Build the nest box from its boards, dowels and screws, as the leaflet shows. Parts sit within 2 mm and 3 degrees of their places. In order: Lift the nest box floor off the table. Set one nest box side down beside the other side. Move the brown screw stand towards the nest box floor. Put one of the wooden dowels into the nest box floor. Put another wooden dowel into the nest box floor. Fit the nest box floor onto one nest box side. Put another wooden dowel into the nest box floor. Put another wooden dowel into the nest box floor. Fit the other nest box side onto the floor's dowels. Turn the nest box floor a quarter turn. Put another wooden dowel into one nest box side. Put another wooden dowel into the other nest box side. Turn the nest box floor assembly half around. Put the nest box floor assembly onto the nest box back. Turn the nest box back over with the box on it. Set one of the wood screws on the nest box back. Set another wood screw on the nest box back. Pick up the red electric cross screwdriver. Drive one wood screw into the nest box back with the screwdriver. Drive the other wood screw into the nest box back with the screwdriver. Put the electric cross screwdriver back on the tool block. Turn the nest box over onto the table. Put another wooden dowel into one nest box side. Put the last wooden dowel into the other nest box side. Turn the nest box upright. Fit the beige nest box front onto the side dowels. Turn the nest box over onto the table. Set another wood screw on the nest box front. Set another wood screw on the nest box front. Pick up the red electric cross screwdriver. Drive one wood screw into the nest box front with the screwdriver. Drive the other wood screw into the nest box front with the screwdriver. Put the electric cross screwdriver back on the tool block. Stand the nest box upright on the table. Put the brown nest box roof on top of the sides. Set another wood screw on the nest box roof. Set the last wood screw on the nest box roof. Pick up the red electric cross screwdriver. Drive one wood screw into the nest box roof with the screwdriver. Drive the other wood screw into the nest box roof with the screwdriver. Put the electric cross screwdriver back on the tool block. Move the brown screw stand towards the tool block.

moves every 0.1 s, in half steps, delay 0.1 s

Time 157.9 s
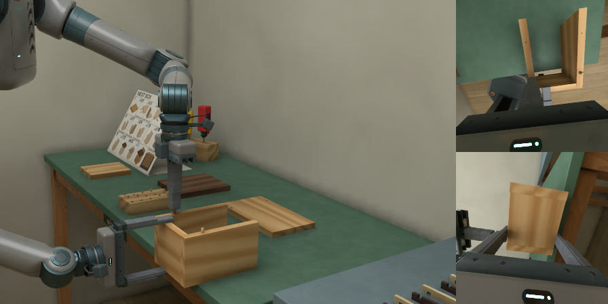C514 R473633557585501552499600499119e338596522 L473615569500600500553500415000e460538652

hold
hold
hold
hold
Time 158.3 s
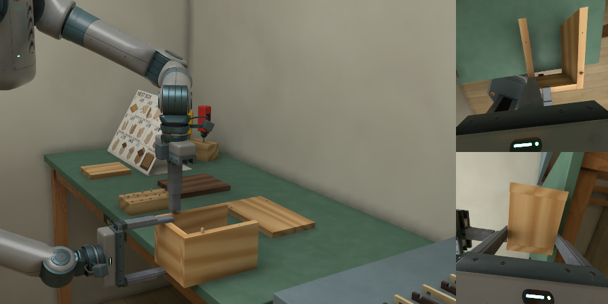C514 R473633558585501552499600499119e338596522 L473615569500600500553500415000e460539652

L499528504
L499506504
L499482504500500500500
L497464505500510500500
L495450503500522500500e515464505
